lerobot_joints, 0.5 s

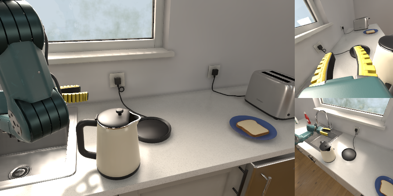R joints -118 -48 18 101 -78 -98 -70, 172 181 1136, 94 29 -16, 30 -96 1, 57. Torso joints 546. Base. Camera 148 -532 1447, 33 83 -44, 93 -36 2
{"j1.pos": -118.4, "j2.pos": -47.5, "j3.pos": 18.1, "j4.pos": 100.6, "j5.pos": -77.7, "j6.pos": -97.5, "j7.pos": -69.8, "grip.pos": 62, "t1.pos": 545.8, "forward.pos": 0.0, "left.pos": 0.0, "turn_left.pos": 0.0}

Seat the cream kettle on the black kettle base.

{"j1.pos": -118.4, "j2.pos": -47.5, "j3.pos": 18.1, "j4.pos": 100.5, "j5.pos": -77.7, "j6.pos": -97.7, "j7.pos": -69.8, "grip.pos": 61, "t1.pos": 545.8, "forward.pos": -70.1, "left.pos": 5.5, "turn_left.pos": -17.4}
